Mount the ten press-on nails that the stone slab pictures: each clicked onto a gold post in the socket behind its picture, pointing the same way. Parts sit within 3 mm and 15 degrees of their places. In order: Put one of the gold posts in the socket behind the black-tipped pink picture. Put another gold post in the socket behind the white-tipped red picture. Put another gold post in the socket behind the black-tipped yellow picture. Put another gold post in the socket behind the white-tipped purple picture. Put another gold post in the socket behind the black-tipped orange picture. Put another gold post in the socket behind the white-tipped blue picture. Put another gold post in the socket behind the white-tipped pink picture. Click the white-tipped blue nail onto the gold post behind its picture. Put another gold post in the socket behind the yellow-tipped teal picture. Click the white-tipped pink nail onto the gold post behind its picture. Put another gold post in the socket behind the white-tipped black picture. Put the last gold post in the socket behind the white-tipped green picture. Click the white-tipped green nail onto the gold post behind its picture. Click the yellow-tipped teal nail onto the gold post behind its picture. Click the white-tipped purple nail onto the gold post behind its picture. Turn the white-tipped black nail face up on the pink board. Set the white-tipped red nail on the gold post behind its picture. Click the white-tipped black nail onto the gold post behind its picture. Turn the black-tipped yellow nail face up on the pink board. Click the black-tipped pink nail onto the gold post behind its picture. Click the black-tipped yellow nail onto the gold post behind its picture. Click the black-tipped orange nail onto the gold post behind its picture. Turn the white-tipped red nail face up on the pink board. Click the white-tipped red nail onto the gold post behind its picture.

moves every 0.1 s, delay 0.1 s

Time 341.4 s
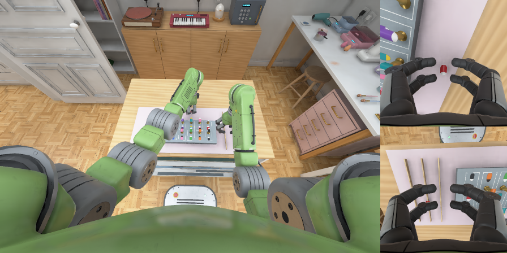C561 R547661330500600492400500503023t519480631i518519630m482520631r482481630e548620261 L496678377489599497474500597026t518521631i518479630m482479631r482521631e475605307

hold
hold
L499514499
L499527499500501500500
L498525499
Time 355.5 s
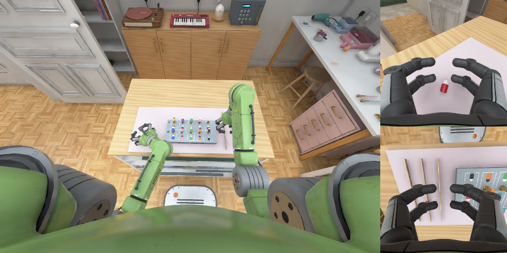C561 R548661331500600492400500503023t519480631i518519630m482520631r482481630e548620262 L425671337440559554567500574029t518523630i518478631m482478631r482523631e446629228

L491479511477501473500
L497489506486495478500
L503497501494486480500
L508503497499476479500
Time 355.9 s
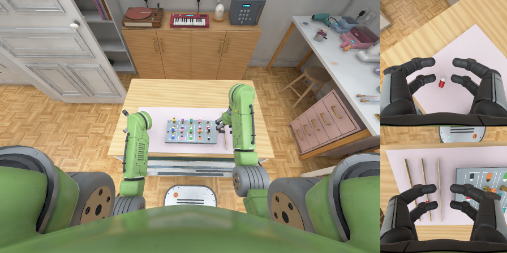C561 R548661331500600492400500503023t519480631i518519630m482520631r482481630e548620261 L424667339462586535560494579029t518523630i518478631m482478631r482523631e449624241

L510504495499469477500
L511506495497465476500
L511506496495463477500
L511506496494463479500
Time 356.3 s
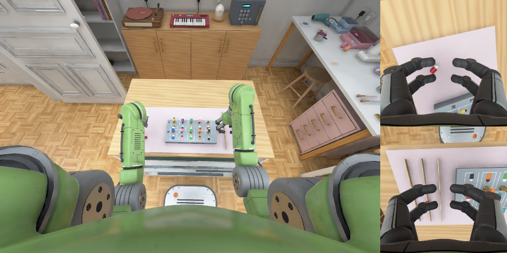C561 R548661331500600492400500503023t519480631i518519630m482520631r482481630e548620262 L429669337480596518514484598029t518523630i518478631m482478631r482523631e449623251

L511505496492463480500
L509504496492468484500
L507503496492474488500
L504502497495485494500
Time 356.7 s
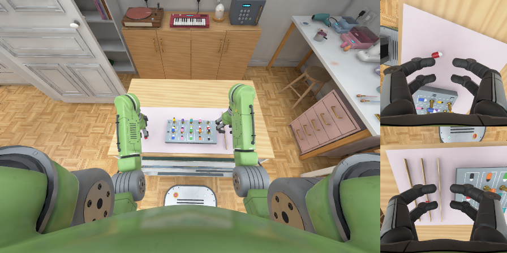C561 R548661331500600492400500503023t519480631i518519630m482520631r482481630e548620261 L433671336496600504470495595029t518523630i518477631m482478631r482523631e447622257

L502501498498494498500
hold
hold
hold
L499499499500495500500t500498499i500502499m500502499r500498499
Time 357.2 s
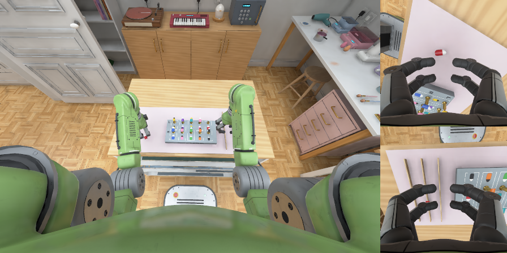C561 R548661331500600492400500503023t519480631i518519630m482520631r482481630e548620262 L434672335500600500461500592029t518523630i518478631m482478631r482523631e447622260

L499500499500487500500t500496499i500505498m500505498r500495498
L498501499500476500500t500498500i500501500m500502500r500498500
L498501499501466500500t500497500i500503499m500503499r500496499
L497502498501459500500t500501501i500499501m500499501r500501501
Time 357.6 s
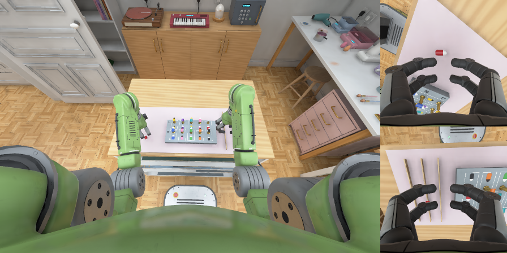C561 R548661331500600492400500503023t519480631i518519630m482520631r482481630e548620261 L434672335500600500446500584023t518520630i518480629m482481629r482520630e447623260

L497502498501457500500
L497502498501456500500
L497502499501455500500
L497502499501455500500e499505500
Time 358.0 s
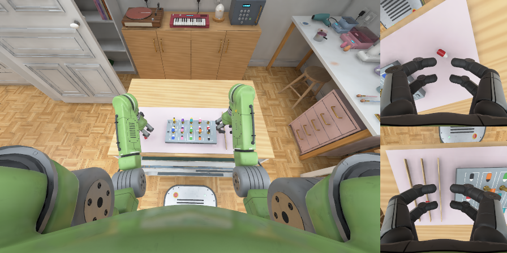C561 R548661331500600492400500503023t519480631i518519630m482520631r482481630e548620261 L432673335499600501405499531025t518520631i518480630m482480630r482520630e446627260

L498503498501456499500
L498506498501457499500
L498511498501460499500
L498514499501470500500
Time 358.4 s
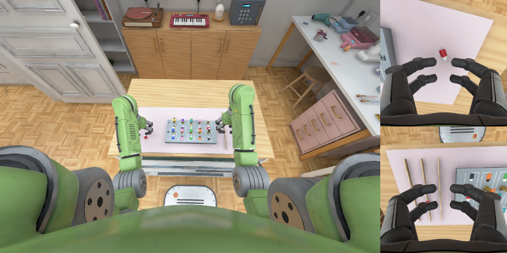C561 R548661331500600492400500503023t519480631i518519630m482520631r482481630e548620261 L431675335499600502403500477025t518521631i518480630m482480630r482520630e446629260

L499513499501481500500
L499508499501491500500
L500503499500497500500
hold
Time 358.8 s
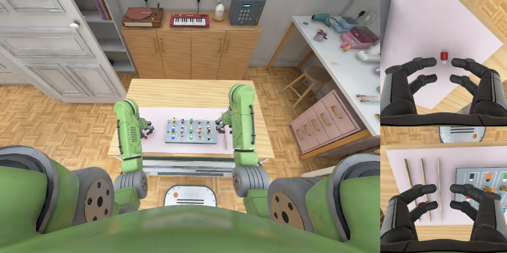C561 R548661331500600492400500503023t519480631i518519630m482520631r482481630e548620261 L431680335499600503415500448025t518521631i518480630m482480630r482520630e446633259

hold
L500499499
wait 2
L500495499t500504500i500496500m500495500r500504500
L500489499t500503500i500497500m500497500r500503500
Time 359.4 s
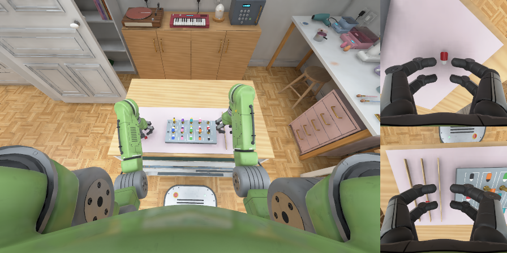C561 R548661331500600492400500503023t519480631i518519630m482520631r482481630e548620261 L431680334499600502414500448025t518521631i518480630m482480630r482520630e446633259

L500480499t500507500i500492500m500492500r500508500
L500472499t500501500i500498500m500498500r500502500
L500462499499500499500t500506500i500494500m500494500r500506500
L500457500498500499500t500501500i500499500m500499500r500501500
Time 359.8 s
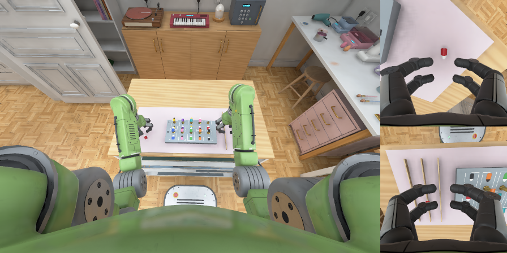C561 R548661331500600492400500503023t519480631i518519630m482520631r482481630e548620261 L430671334499600502414500448036t518526631i518474630m482474631r482526631e446630260

L500458500t500506501i500494501m500494501r500506501
L501465499499500499500t500501500i500499500m500499500r500501500
L501476499499500499500t500505502i500494503m500494503r500506503
L500485499t500507507i500492508m500492508r500508508
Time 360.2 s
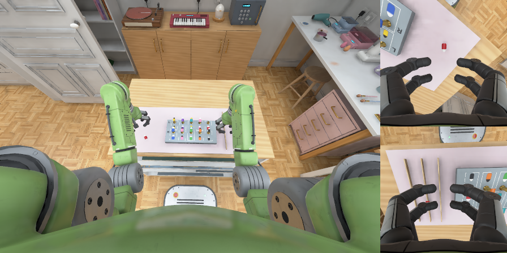C561 R548661331500600492400500503023t519480631i518519630m482520631r482481630e548620261 L431654335500600501414500448045t518531631i518470631m482470631r482530632e445619263

L500493499t500506506r500508507
hold
Lt500501501m500499501
hold
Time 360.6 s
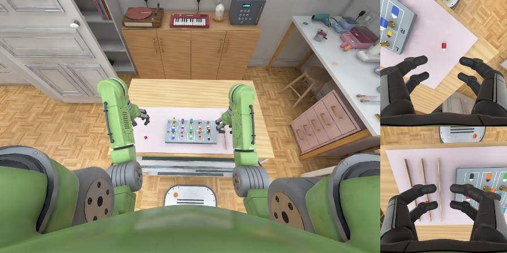C561 R548661331500600492400500503023t519480631i518519630m482520631r482481630e548620261 L431653335500600500414500448058t518536638i518462639m482462639r482538638e445617264

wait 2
Lt500501501
hold
L500500499t500499498i500503496m500503496r500497496
L500503499t500496496i500501500m500501500r500498500
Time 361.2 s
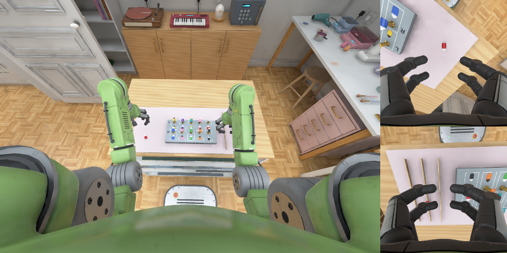C561 R548661331500600492400500503023t519480631i518519630m482520631r482481630e548620261 L431653335500600500414500448060t518538639i518462639m482462639r482538638e445617264

L500509499t500496499i500505499m500505499r500494499
L500518499t500500499i500501497m500502497r500498497
L500527499501500501500t500496495i500507493m500507493r500493493
L500537499t500493495i500502498m500502498r500499498
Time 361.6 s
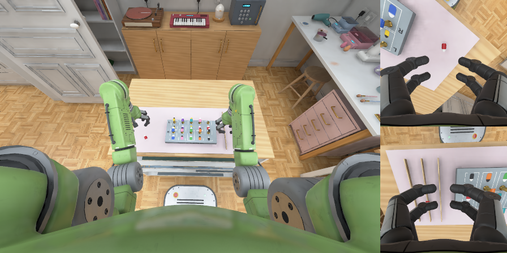C561 R548661331500600492400500503023t519480631i518519630m482520631r482481630e548620262 L430658335500600500414500448052t518535636i518466636m482467635r482533635e445623263

L500543499502500501500t500498500i500502500m500502500r500498500
L500541499t500503502i500500498m500499498r500500498
L500533499t500499498i500506497m500506497r500494497
L500522499t500491496i500509497m500509497r500491497
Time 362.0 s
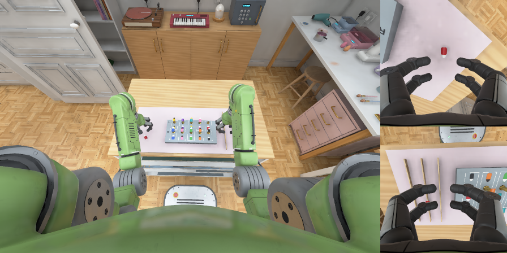C561 R548661331500600492400500503023t519480631i518519630m482520631r482481630e548620261 L430675335499600502414500448047t518532634i518469632m482469632r482530632e446632260

L500514499501501501500t500489497i500506499m500506499r500494499
L500506499t500493500i500506500m500505500r500495500
L500502499501500500500t500497500m500503500r500497500
L500499499i500503500m500503500
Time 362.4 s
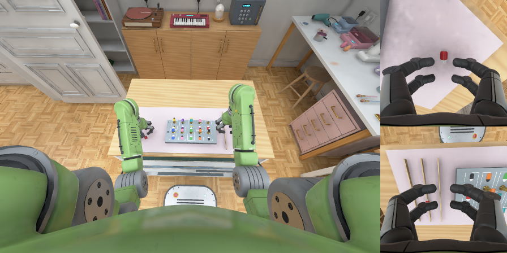C561 R548661331500600492400500503023t519480631i518519630m482520631r482481630e548620261 L430680335498600502414500449029t518522631i518477631m482477631r482523630e446634259

Lt500503500m500501500
Lt500500499i500505498m500505498r500495498
Lt500499500i500500499m500501500r500499500
Lt500498499i500502499m500503499r500498499
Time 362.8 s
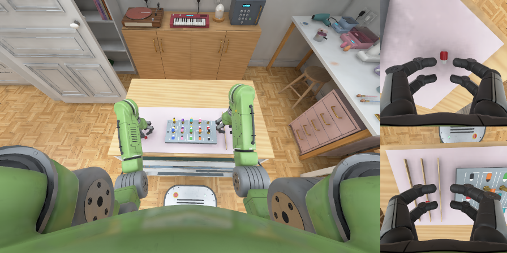C561 R548661331500600492400500503023t519480631i518519630m482520631r482481630e548620261 L430680335499600503414500449025t518521630i518481630m482481630r482519630e446634259

Lt500499500i500498501m500498501r500502501
L500501499
L500511499t500500501
L500521499500499500500
L500520499
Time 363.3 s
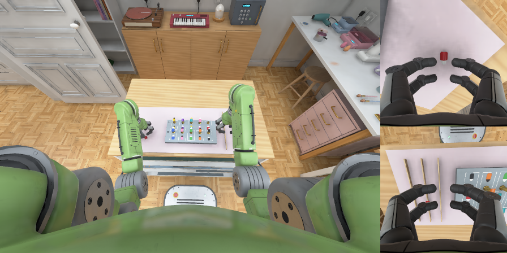C561 R548661331500600492400500503023t519480631i518519630m482520631r482481630e548620262 L430683335499600503414500449025t518521630i518480631m482479631r482521630e446636259

L500512499
L500505499
Lt500496500i500503500m500503500r500497500
Lt500495500i500505500m500505500r500495500
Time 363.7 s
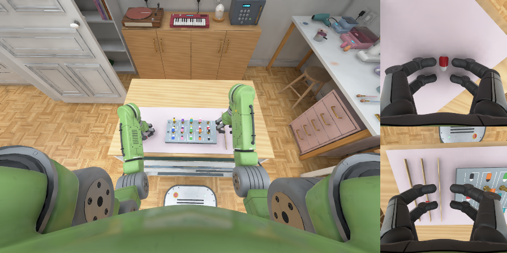C561 R548661331500600492400500503023t519480631i518519630m482520631r482481630e548620262 L430687335499600503415500448025t518521630i518480630m482479631r482521630e446636259

Lt500495500
L500502499i500505500m500505500r500495500
Lt500497500i500504500m500505500r500495500
Li500504501m500505500r500495500
